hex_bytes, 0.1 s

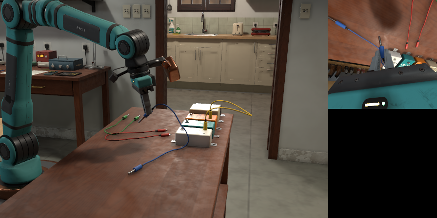R -54 306 1109, 20 98 6, -30 1 95, 12. Camera 452, 0 26 96, 100 0 0

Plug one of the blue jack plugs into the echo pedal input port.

79E8FD8127F57347FDFFF
